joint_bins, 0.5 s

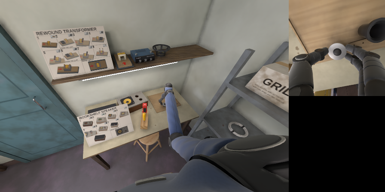R joints 22 9 19 78 3 -101 85, 797 -529 838, 0 0 -100, -32 -95 0, 49, tips 0 -36 177, 15 35 178, -15 35 178. Torso joints 934. Base. Head -20 44. Camera 134 -35 1753, 67 -24 -70, -34 -94 0

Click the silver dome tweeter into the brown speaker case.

146 124 103 120 138 120 143 57 128 128 128 128 128 128 128 128 128 128 128 128 128 128 128
